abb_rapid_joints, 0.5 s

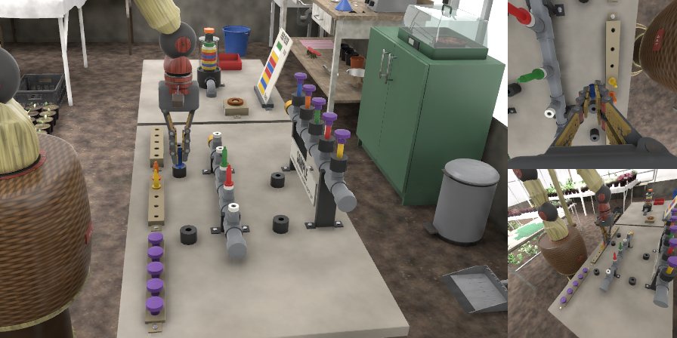R joints -19 -3 38 115 -1 31 -75, 405 131 109, -1 -1 -100, -100 -10 1, 10. Torso joints 249. Camera 505 -1079 697, 6 89 -46, 100 -5 4
MoveAbsJ [-19.4,-2.9,37.7,114.7,-0.9,30.9,-75.4], vmax, fine, tool0;
g_MoveTo 9.9;
Set_torso [248.6];

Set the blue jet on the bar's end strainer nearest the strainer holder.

MoveAbsJ [-28.0,5.1,32.9,102.6,0.2,39.6,-67.8], vmax, fine, tool0;
g_MoveTo 6.3;
